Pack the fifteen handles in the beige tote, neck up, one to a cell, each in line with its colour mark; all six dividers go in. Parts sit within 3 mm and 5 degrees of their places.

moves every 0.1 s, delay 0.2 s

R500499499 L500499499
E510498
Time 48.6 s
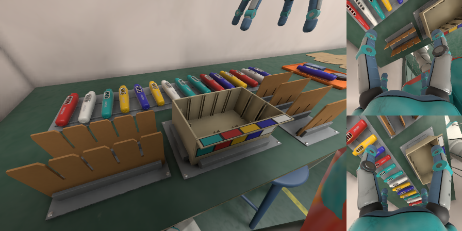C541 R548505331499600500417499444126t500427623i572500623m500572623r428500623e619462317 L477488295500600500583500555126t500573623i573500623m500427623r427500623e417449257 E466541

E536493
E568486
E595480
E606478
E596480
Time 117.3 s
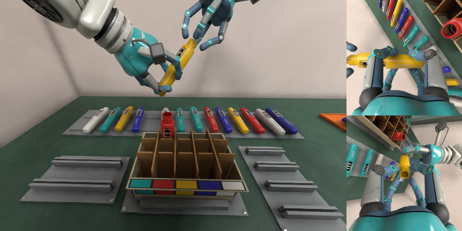C534 R512504338443570458418449527031t500478623i523500623m500522623r476500623e580469299 L497524325557569544506550413035t500522622i525500622m500474623r475500622e403454293 E500534

R499500498t500505500i495500500m500495500r505500500
Rt500505500i495500500m500495500r505500500
Rt500505500i495500500m500495500r505500500
Rt500501500i495500500m500494500r505500500
Ri499500500m500499499r505500500
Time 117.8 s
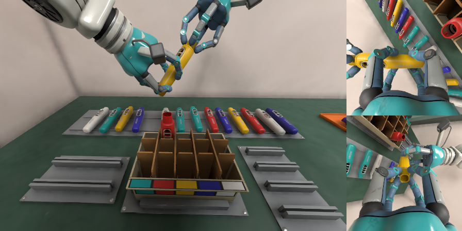C534 R511505338443570458418449527019t500484624i518500623m500517624r482500623e580470299 L497524325557569544506550413035t500522622i525500622m500474623r475500622e403454293 E500534

Rt500505498i494500498m500493497r505500498 Lt500489495i483499493m500519493r517499493
Rt500513494i485500492m500484491r513500492 L501498500t500496498i494500498m500507498r506500498
R500498500t500517491i478500487m500477487r520500487 Lt500501500i501500500m500499500r499500500
Rt500513493i482500490m500481490r516500491 Lt500502500i502500500m500498500r498500500
R500498499 L500498498t500503500i503500500m500497500r497500500
L498496497t500504500i503500500m500497500r497500500
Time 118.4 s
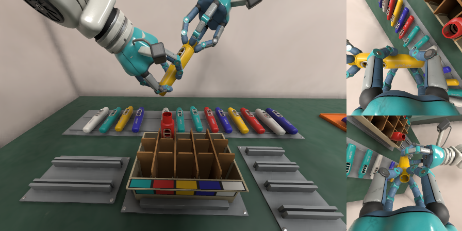C534 R511505338443570458418449527016t500486623i515500623m500515623r486500622e580470299 L497524325557569544506550413038t500523622i527500623m500472623r473500622e403454293 E500534

R501498499501500500500 L494493496t500514500i512500500m500488500r487500500
R507496497503497499500 L485489494498497501500m500487499
R514493494506492497500 L476489495495493503500i507500500m500492499r492500500
R523488489511486494500e518482497 L471503506491487505500t500503500m500499500e494489494
R528484484516481492500 L471519518487481507500e506490500
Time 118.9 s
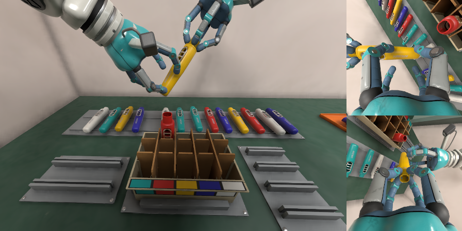C534 R514504337447573458416450520016t500486623i515500623m500515623r486500623e582468299 L491521323554572544509547412065t500538623i538500623m500459623r461500623e399449290 E500534

R520483478518478490500 L474527524484478508500e517495506
R507483473519476489500 L479527524484478508500e522500509
R489483467520476489500 L484528521483479507500
R475485463520476490500 L491530519482479507500
R468487461519476490500 L501532516482479508500
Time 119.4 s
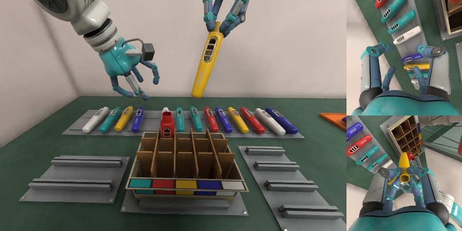C534 R521496324477593472410468469016t500486623i515500623m500515623r486500623e590454296 L478535335527589536539524411064t500538623i538500623m500461623r461500623e407447293 E500534

R467492462518477490500 L509532513481480508500
R473514469515482492500e476490502 L516531509481482507500
R481535477510488495500e482505504 L521529506483483506500
R491538488505493497500e490515505 L520523504487487505500
R498530496t500514493i482500490m501480489r517500491e497516504 L515515502492491504500
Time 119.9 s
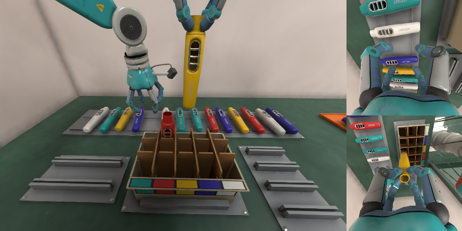C534 R508498308498600496425495434016t500486623i515500623m500515623r486500623e581446296 L482551341506599511564504424064t500538623i538500623m500461623r461500623e424460299 E500534

R499516499e500509502 L507506501496495502500
Re501501500 L502501499
R500499499
hold
hold
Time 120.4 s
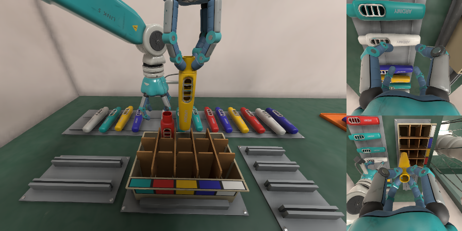C534 R506509306499600498428498431016t500486623i515500623m500515623r486500623e578451298 L487557342501600500573499431064t500538623i538500623m500461623r461500623e437471299 E500534

hold
hold
L500498500
hold
L500498499
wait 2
R500508499500500501500 L507504499t500496500i495500500m500505500r504500500
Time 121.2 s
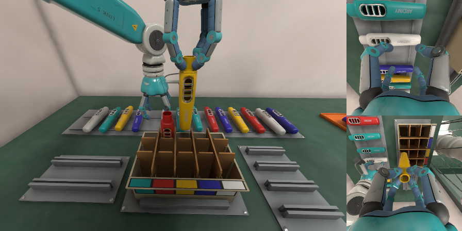C534 R506509306499600498428498431016t500486623i515500623m500515623r486500623e578451298 L487557342501600500573499431064t500538623i538500623m500461623r461500623e437471299 E500534

R500518499 L513510499
R500530499 L516518500500499500500t500496500i495500500m500505500r504500500
R499538499501500500500 L514523500t500496500i495500500m500505500r504500500
R500542499 L508523499t500496500i495500500m500505500r504500500
R501541499 L502517499t500496500i495500500m500505500r504500500
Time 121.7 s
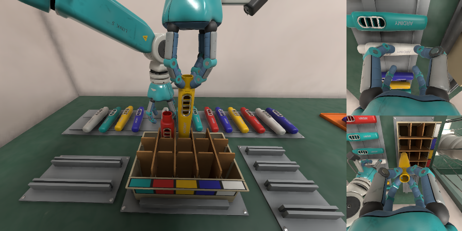C534 R506520306499600498428497431016t500486623i515500623m500515623r486500623e578456298 L492563342501600500573499432055t500534623i534500623m500466623r465500623e442476298 E500534

R500533499 L500509500t500496500i495500500m500505500r504500500
R500523499 Lt500496500i495500500m500505500r504500500
R500511499 Lt500496501i501500500m500501500r504500501
Lt500496501i501500500m500500499r504500501
Rt500514492i480499489m501480489r518499490 Lt500496500m500500499r504500500
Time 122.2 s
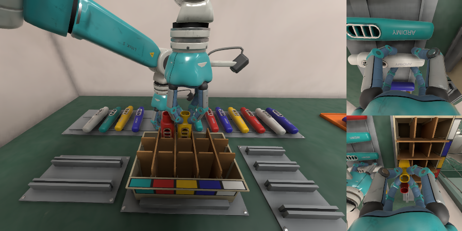C534 R506537306498600498428498431016t500486623i515500623m500515623r486500623e577468299 L493570342501600500573499432043t500527623i529500623m500471624r471500623e447483296 E500534

Rt500516491i478499487m501477487r520499488 Lt500494500r505500500
Rt500518490i476499486m501475485r522499487 Lt500496499i494500499m500505499r505500499
Ri476499485m501475485 Lt500490496i485500495m500516495r514500495
Rt500513493i482500490m501481490r517500491 Lt500484492i477500490m500524490r523500489
Rt500505498i493500497m500493497r506500497 Lt500483491i477500489m500525488r525500487
R501501499t500499500i501500500m500501500r499500500 Lm500524489r524500488
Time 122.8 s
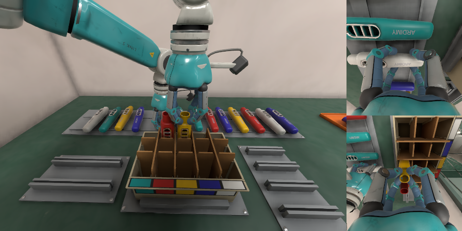C534 R506537306498600498428498431015t500486623i515500623m500515623r486500622e577468299 L493570342501600500573499432039t500524624i528500623m500472623r474500623e447483297 E500534

Rt500498500i502500500m500502500r498500500 Lm500523490r523500489
Rt500497500i503500500m500503500r497500500 L500497499i479500491
R500498500t500496500i504500500m500504500r496500500 L500489499
R501494500t500489499i510500500m500512500r488500500 L498479500502501499500
R503479500498501501500t500491499i508500500r491500500e507486499 L493467499505506498500
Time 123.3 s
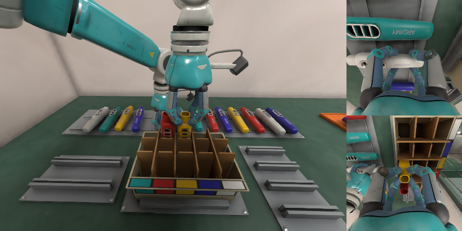C534 R506538306498600498428498431021t500483624i518500623m500517623r483500623e577468299 L493569342501600500573499432035t500522622i526500622m500473622r475500622e446482297 E500534

R508463502494503503500t500494500m500507500 L487457497509511496500
R522457509483507506500m500502500 L482452496513515494500
R535459516473513509500 L479452495515518492500
R536463522470517510500 L480453494516520492500
R527466525472519509500 L482455492517520492500
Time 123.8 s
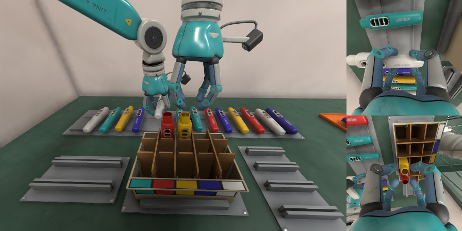C534 R513523309491598481423481439040t500473623i526500623m500527623r474500623e588464298 L487550342510598515560507420035t500522622i526500622m500473622r475500622e425459299 E500534

R515470529476523507500 L489461488517519492500
R505474533481527505500 L498467485516519493500
R494478538485530504500 L509475482516520493500
R485482540489531504500 L518481479516520492500
R483487534492525503500e480498503 L525489477516518492500
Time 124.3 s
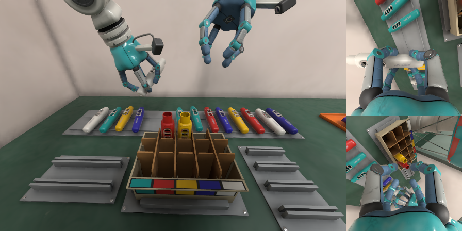C534 R522507326461578451413452492040t500473623i527500623m500527623r473500623e588467297 L482528337534586537530527409035t500522622i526500622m500473622r475500622e405445292 E500534

R487491524495517502500 L529494477515517493500m499523490
R493495512498509501500 L526496481511513495500m499523490
R498498503499503501500 L519498486508509496500m498523490
L510498493m498523490
L503499497m498523490r523499489
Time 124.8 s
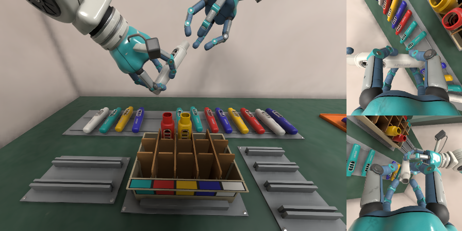C534 R515502339443570458418449527040t500473623i527500623m500527623r473500623e581467299 L496524326556571543508548412035t500522622i526500622m500473622r475500622e402455292 E500534

Lm498523490r523499489
Lm498523490r523499489
Lm498523490r523499489
Lm498523490r523499489
L500499499m498523490r523499489
Li479499491m498523490r523499489
L500499499i479499491m498523490r523499489
Li479499491m498523490r523499489
Li479499491m498523490r523499489
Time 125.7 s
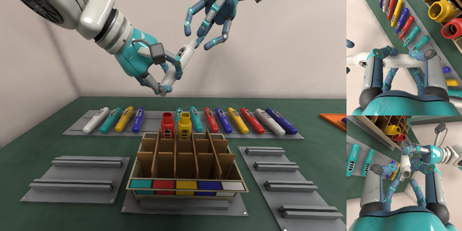C534 R515502339442570458418449527040t500473623i527500623m500527623r473500623e581467299 L497525325558569544506549413035t500522622i526500622m500473622r475500622e402456293 E500534

Li479499491m498523490r523499489
R498499498t500506500i495500500m500495500r504500500 Li479499491m497523490r523499489
R493501498500499499500 Li479499491m497523490r523499489
R490504496500499498500t500506500i495500500 Li479499491m497523490r523499489
R490505495t500506500i495500500m500495500r504500500 Li479499491m497523490r523499489
R495505496t500506500i495500500m500495500r504500500 Li479499491m497523490r523499489
R498502497t500506500i495500500m500495500r504500500 L500499499i479499491m497523490r523499489
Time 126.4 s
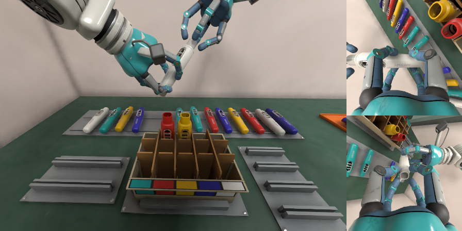C534 R512504338444571457417450526028t500480623i521500623m500522623r477500623e579467299 L497525325558569543506549413035t500522622i526500622m500473622r475500622e402456293 E500534

Rt500506500i495500500m500495500r504500500 Li479499491m497523490r523499489
Rt500501499i495500500m500495500r504500500 Li479499491m497523490r523499489
Rt500500499i494500500m500499500r504500500 Li479499491m497523490r523499489
Ri500500499m500500499r504500500 Li479499491m497523490r523499489
Rr502500500 Li479499492m497522491r523499489
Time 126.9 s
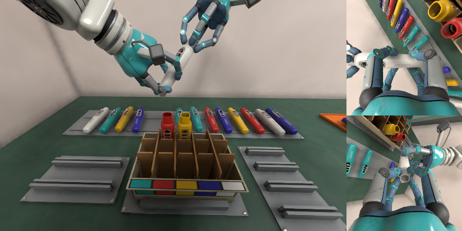C534 R511505338444571457417450526019t500484624i516500624m500517624r483500623e579468299 L497525325558569544506549413035t500522622i526500622m500473622r475500622e402456293 E500534

Rt500508497i488500494m500488495r509500496 Lt500492497i489500496m498512496r512499495
R501498500t500512494i480500490m500481491r515500491 L501498499t500501500i499500500m500501500r501500500
Rt500513494i480500490m500481491r516500491 Lt500501500i501500500m500499500r499500500
L500498499t500502500i502500500m500498500r498500500
Ri482500491 L497496498t500503500i503500500m500497500r497500500
L494491495t500510500i508500500m500492500r492500500
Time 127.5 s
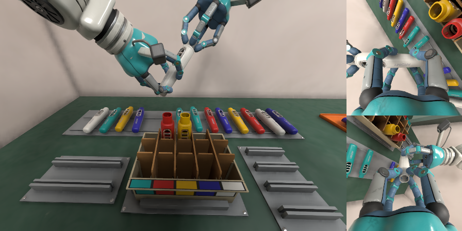C534 R511505338444571457417450526016t500486623i514500623m500516623r485500622e579468299 L497525325558569544506549413041t500525623i528500623m500471623r473500623e402456293 E500534

R501495498502497499500 L484490493498497501500t500515500i513500500m500487500r487500500e490485492
R503490496506493497500 L469493494494493503500t500511500i510500500m500491500r489500500
R507486491511488495500 L463503501489487504500t500505500i504500500m500497500r494500500
R511484483515482492500e513476496 L468517511485481506500
R513488474518478491500e520473494 L481530517482478508500
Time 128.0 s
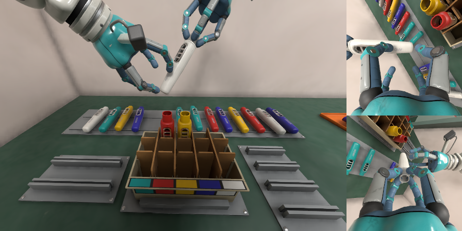C534 R512501337449575458414451517016t500486623i514500623m500516623r485500622e579466299 L487521323553573543512544411065t500539623i539500623m500460623r462500623e397449289 E500534

R514493467520476490500 L496534520481477508500
R514497463520475490500 L511536521481477508500
R514497461520475490500t500512493i481500490m500481490r517500491 L526537522481477508500
R513502462519477490500i482500491m500482491r516500492 L533536520482478508500
R512509466517479491500 L534532517485481507500
